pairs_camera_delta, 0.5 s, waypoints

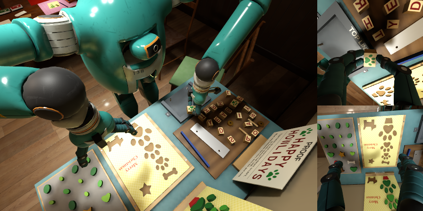R -134 107 408, 3 53 85, 78 -54 31, 126, tips 0 -75 146, 12 74 147, -12 74 147. L 157 11 675, 2 52 85, 5 85 -53, 26, tips 0 22 145, 12 -21 146, -12 -21 146. Base. Camera 664, -3 -53 -85

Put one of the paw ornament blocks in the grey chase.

R: position x=+0 y=+0 z=+0 | L: position x=-41 y=-14 z=+22 rotation rx=-0.7 ry=-18.9 rz=-29.9 grip=-15 thumb thumb_x=+0 thumb_y=-5 thumb_z=-2 index index_x=+0 index_y=+4 index_z=-1 middle middle_x=+0 middle_y=+4 middle_z=-1 | base forward=+0 left=+0 turn_left=+0.0
